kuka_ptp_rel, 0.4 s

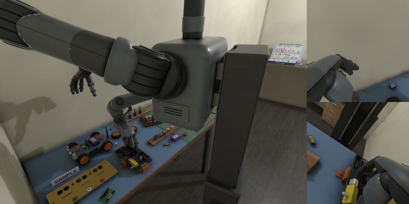R joints 37 28 -62 99 82 -90 -90, 358 -5 54, 0 -1 -100, -93 38 0, 36, tips 16 11 124, 27 83 125, 6 44 65, -13 41 58. L joints 107 52 -99 96 -105 59 -106, 588 29 327, 0 0 -100, -100 0 0, 96, tips 17 13 122, 29 -106 123, 6 -107 125, -18 -107 121. Torso joints 786. Base. Camera -131 533 632, 48 -77 -42, -86 -51 -4

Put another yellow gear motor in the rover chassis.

R: PTP_REL {A1 -4.72, A2 4.38, A3 3.42, A4 4.83, A5 0.94, A6 5.13, A7 -7.39}
R: GRIP(21.4)
R: SET_middle({middle_x 0.0, middle_y 0.0, middle_z -1.5})
R: SET_ring({ring_x 0.0, ring_y 0.3, ring_z -1.2})
